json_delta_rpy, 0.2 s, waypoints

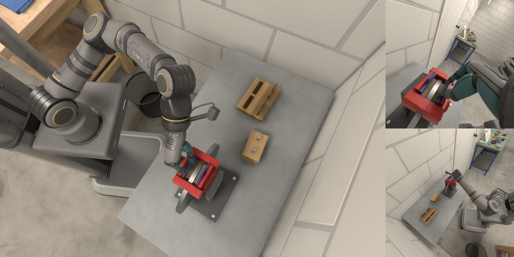R 480 -133 287, 30 -19 -93, -43 -90 5, 6, tips 13 25 105, 13 50 106, 5 38 53. Base. Camera 554 -234 846, -12 33 -94, 99 12 -9

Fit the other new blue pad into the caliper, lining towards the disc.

{"arm": {"position": {"x": 0.0, "y": 0.0, "z": 20.0}, "rotation": {"roll": 0.5, "pitch": -0.7, "yaw": 0.0}, "grip": 0.22, "thumb": {"thumb_x": -0.4, "thumb_y": -9.3, "thumb_z": 0.1}, "index": {"index_x": -0.1, "index_y": 11.2, "index_z": -0.6}, "middle": {"middle_x": 0.0, "middle_y": -1.0, "middle_z": 3.0}}, "base": {"forward": 0.5, "left": 0.6, "turn_left": 0.0}}
